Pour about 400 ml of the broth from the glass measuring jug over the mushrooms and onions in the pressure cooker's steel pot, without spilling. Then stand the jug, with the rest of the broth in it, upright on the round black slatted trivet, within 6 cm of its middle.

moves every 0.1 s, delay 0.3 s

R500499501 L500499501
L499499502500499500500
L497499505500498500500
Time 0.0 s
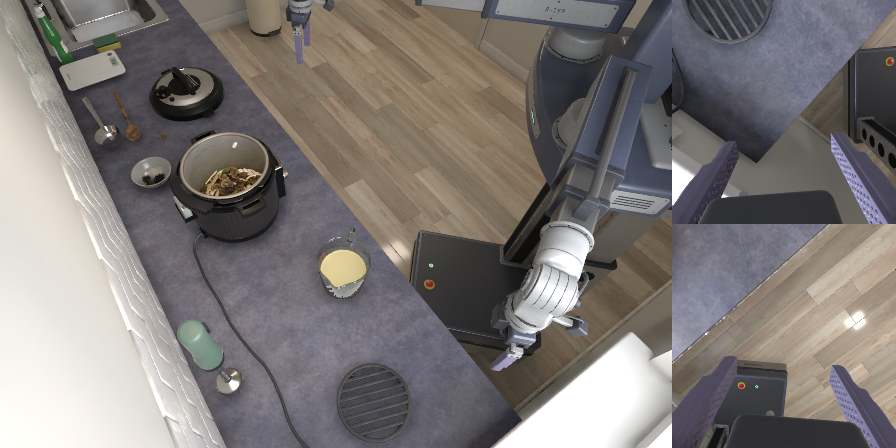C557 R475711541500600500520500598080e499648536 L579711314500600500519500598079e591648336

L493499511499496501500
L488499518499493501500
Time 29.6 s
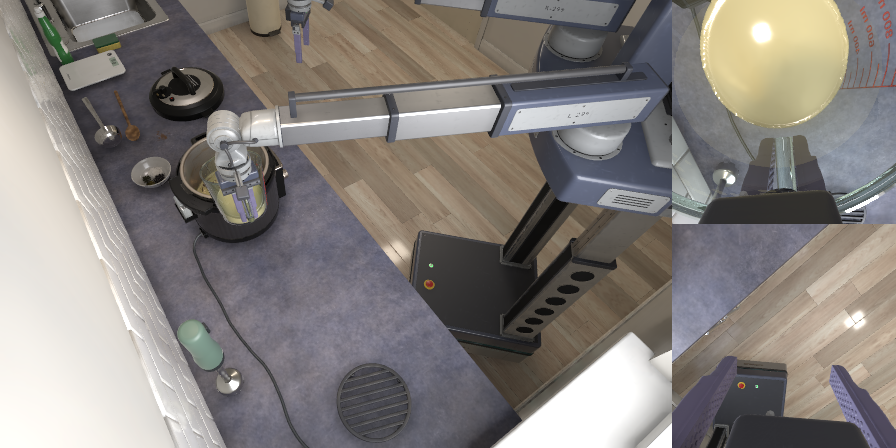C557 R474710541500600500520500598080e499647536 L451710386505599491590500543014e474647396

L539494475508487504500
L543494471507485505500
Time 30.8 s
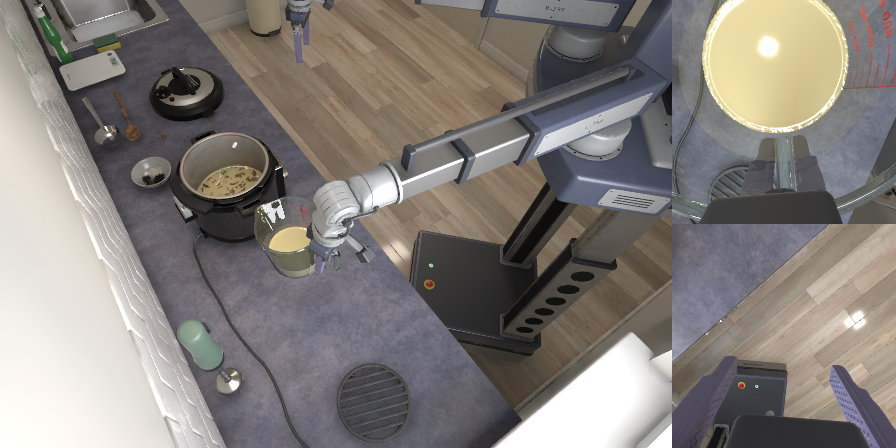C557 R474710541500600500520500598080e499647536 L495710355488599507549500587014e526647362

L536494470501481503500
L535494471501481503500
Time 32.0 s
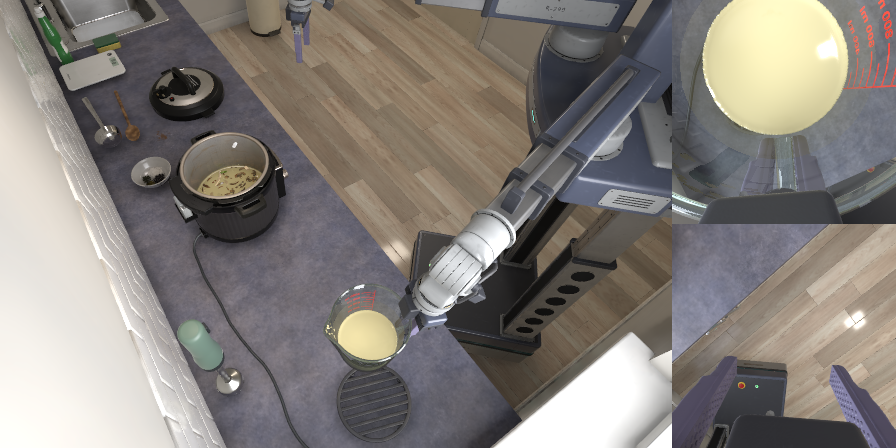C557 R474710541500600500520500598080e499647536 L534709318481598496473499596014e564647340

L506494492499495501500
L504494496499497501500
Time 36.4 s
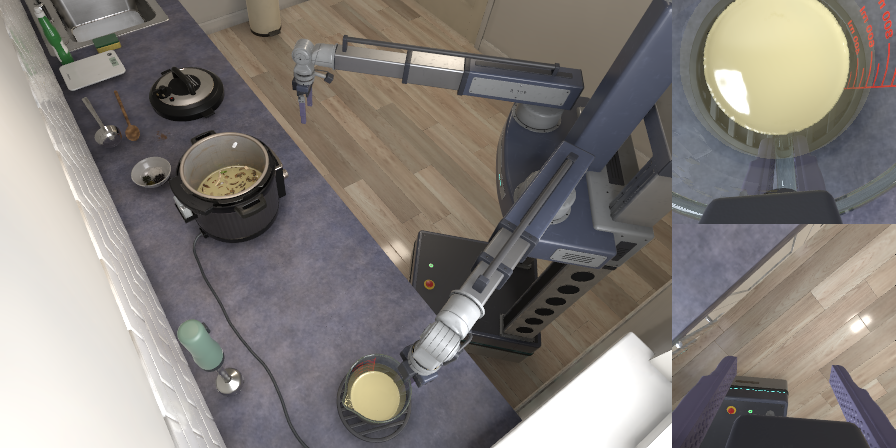C557 R474772541500600500520500598080e499709536 L540771309482598491456500590014e568709334

hold
L501499501500500500536
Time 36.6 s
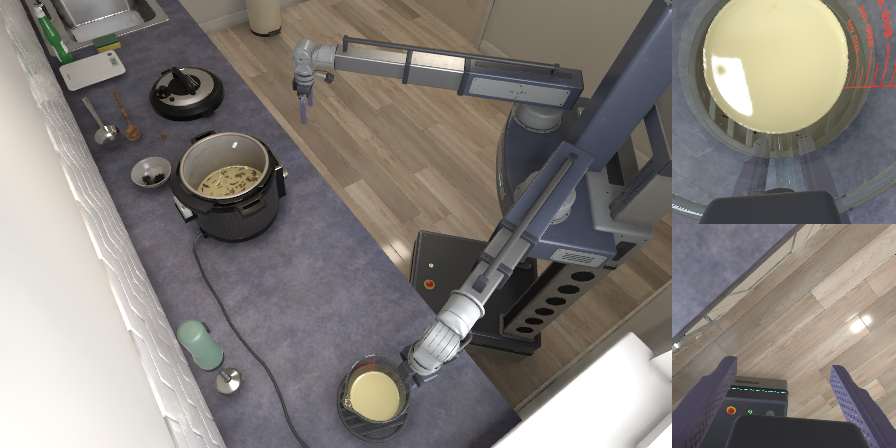C557 R475772541500600500520500598080e499709536 L540771309482598491456500590029e568709335

L504499502
L510499505
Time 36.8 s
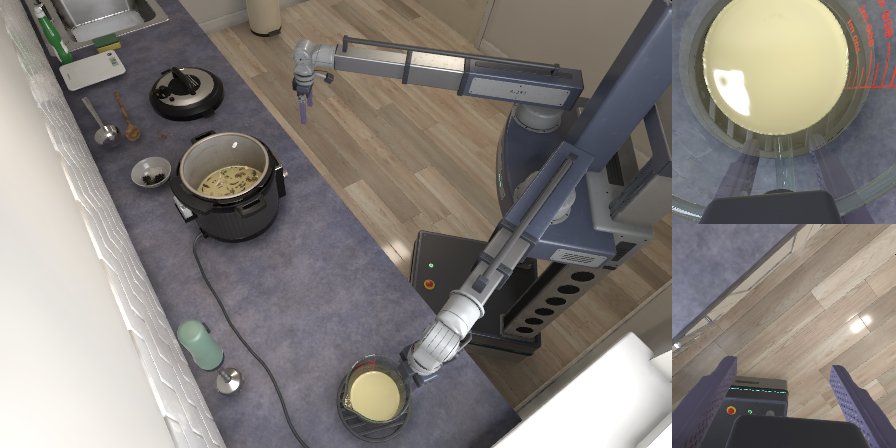C557 R474772541500600500520500598080e499710536 L540771309482598491456500590043e568710335

L521499510
L532499516
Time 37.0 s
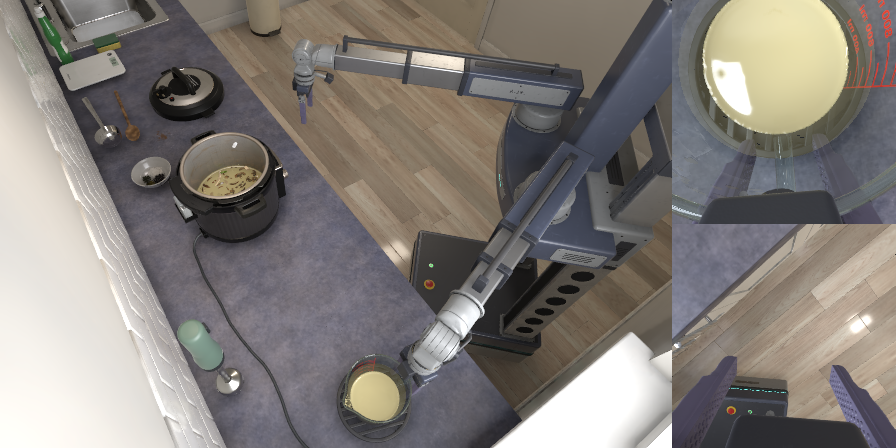C557 R474772541500600500520500598080e499710536 L540771309482598491456500590052e568710335

L539499519
L540499520
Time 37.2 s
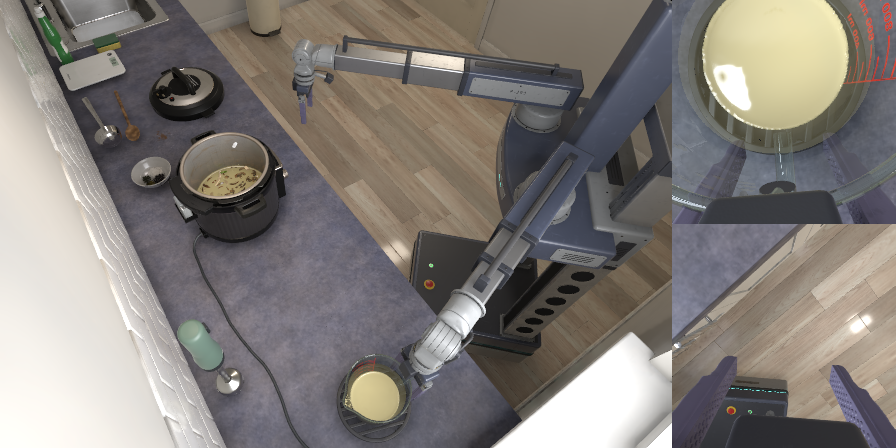C557 R474772541500600500520500598080e499710536 L541771310482598491456500590070e569710335

L533499516
L523499512
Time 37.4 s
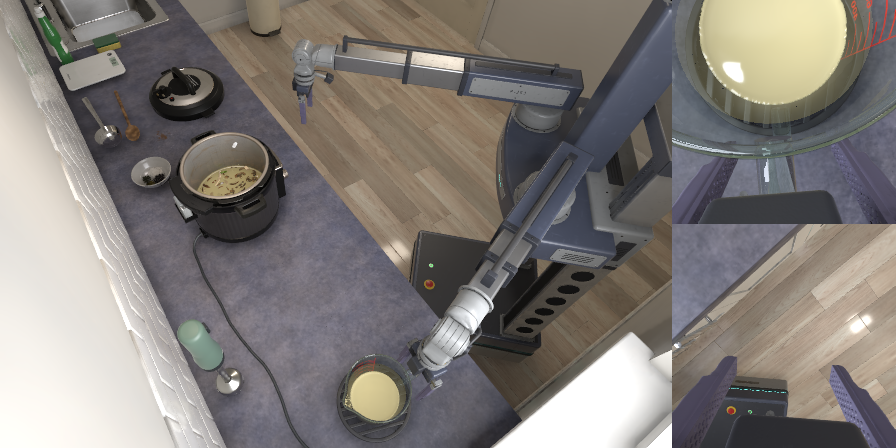C557 R474772541500600500520500598080e499710536 L547771313482598491456500590079e574710338

L512499506
L505499503500500500500
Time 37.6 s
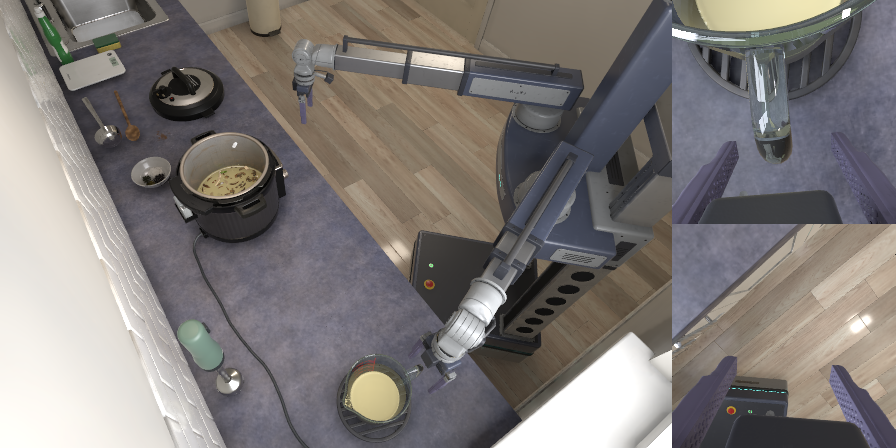C557 R475772541500600500520500598080e499710536 L555771317482598491456500590079e582710343

hold
L500499500
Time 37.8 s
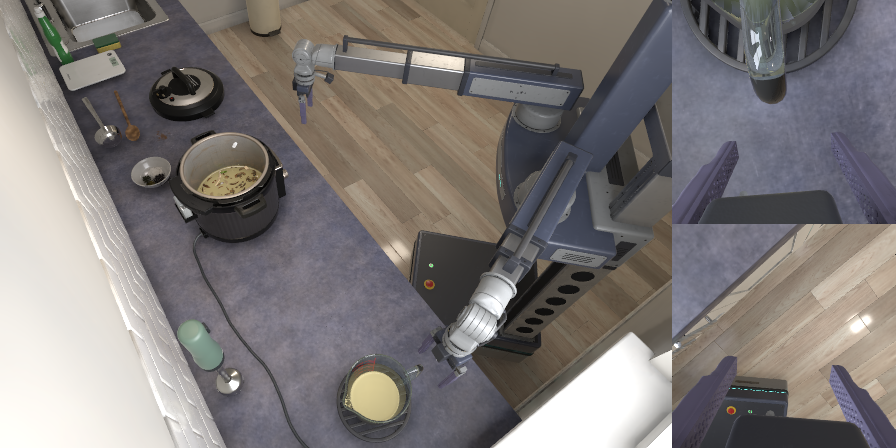C557 R475772541500600500520500598080e499710536 L560771319481598491456500590079e586710346

hold
hold
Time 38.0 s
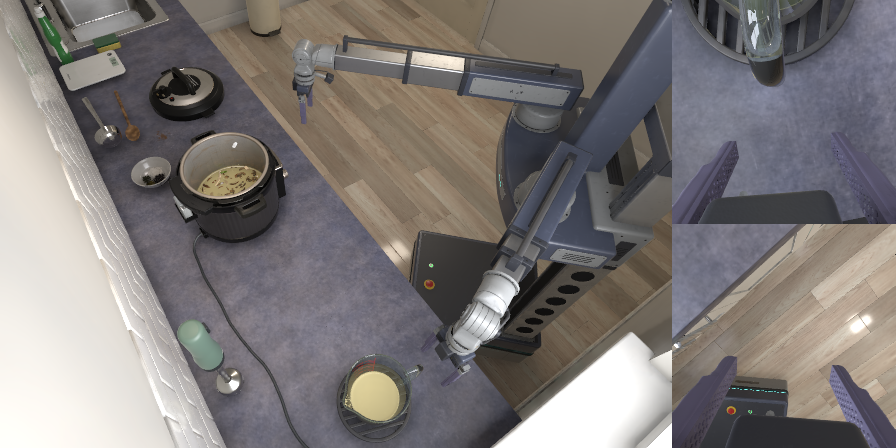C557 R475772541500600500520500598080e499710536 L561771320481598491456500590079e588710346

hold
hold
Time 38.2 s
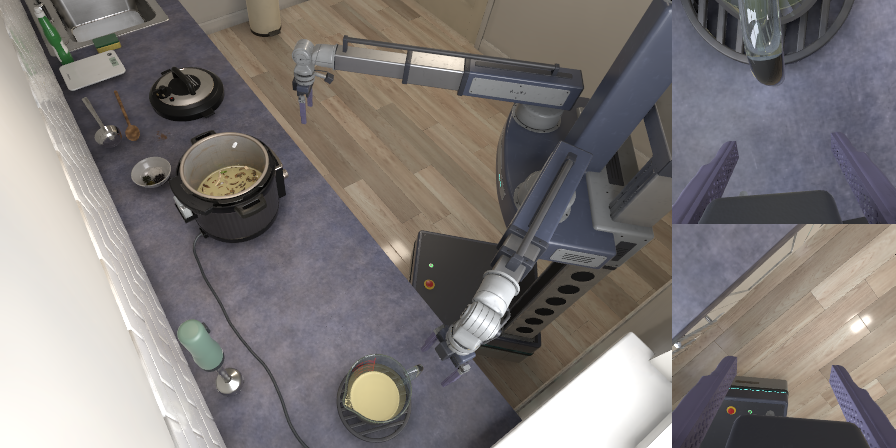C557 R475772541500600500520500598080e499710536 L561771320481598491456500590079e588710346

hold
hold
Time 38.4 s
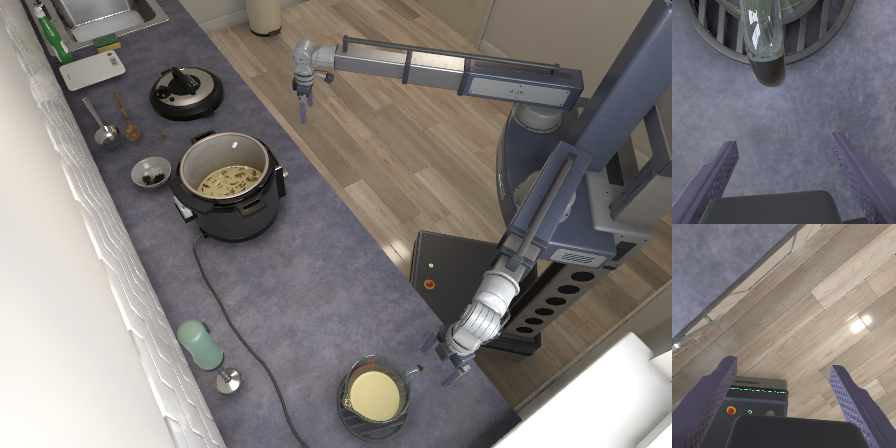C557 R474772541500600500520500598080e499710536 L561771320481598491456500590079e587710346

hold
hold
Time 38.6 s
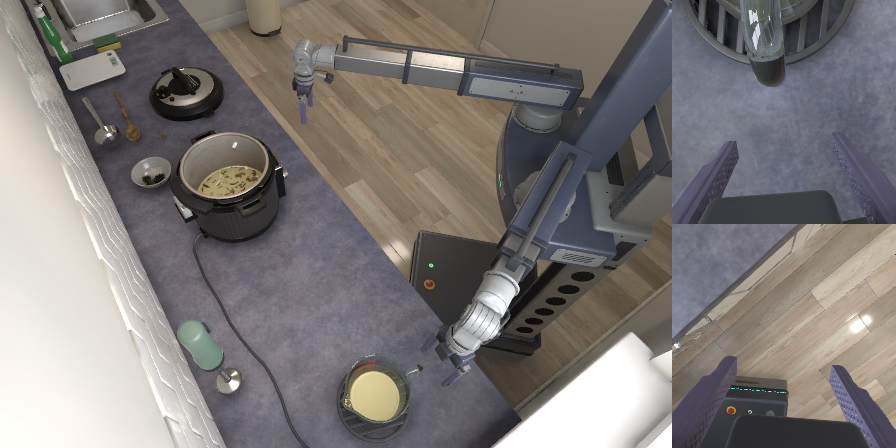C557 R475772541500600500520500598080e499710536 L561771320481598491456500590079e587710346

hold
hold
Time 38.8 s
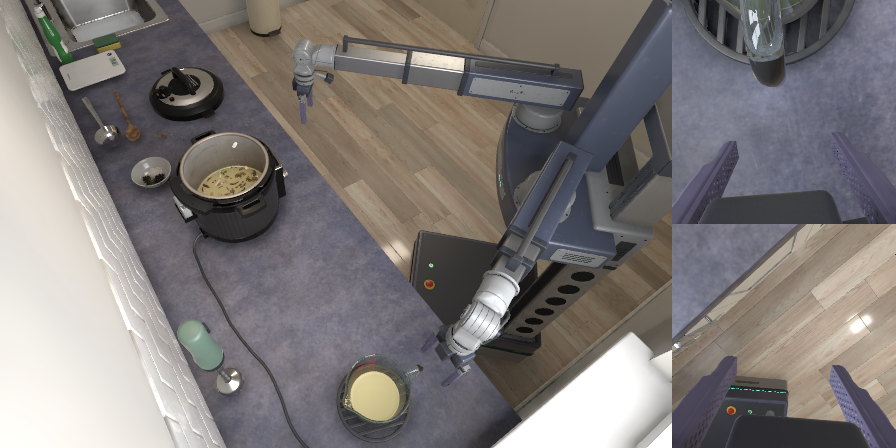C557 R475772541500600500520500598080e499710536 L561771320481598491456500590079e587710346

hold
hold
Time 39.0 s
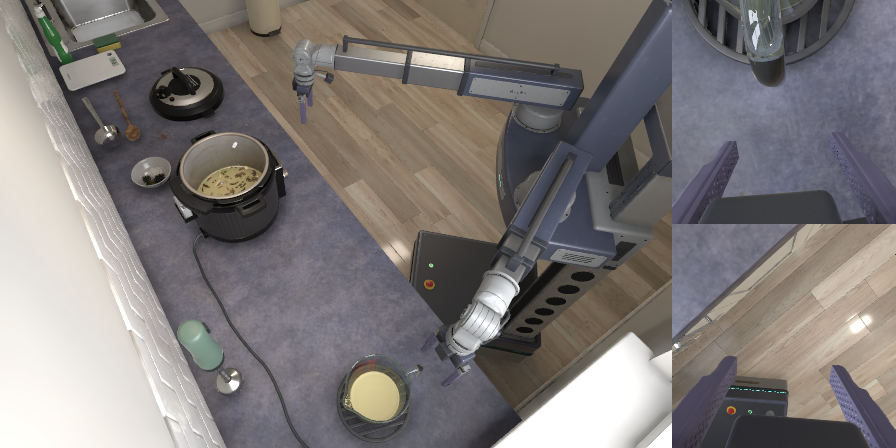C557 R475772541500600500520500598080e499710536 L561771320481598491456500590079e587710346

hold
hold
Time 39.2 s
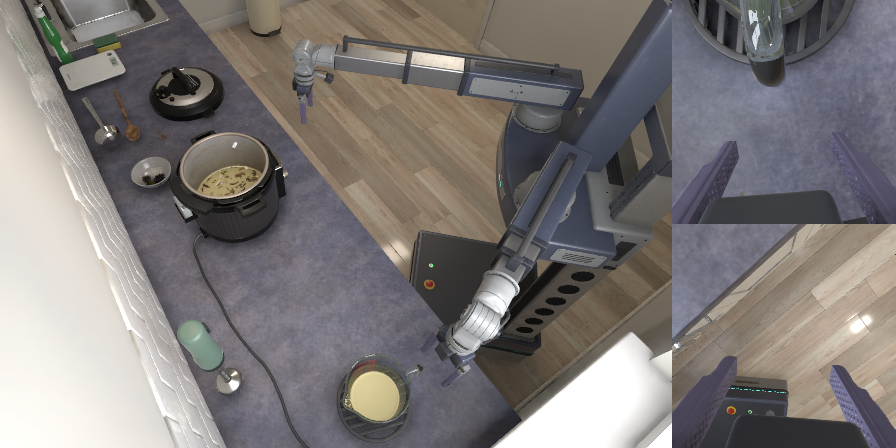C557 R475772541500600500520500598080e499710536 L561771320481598491456500590079e587710346

hold
hold
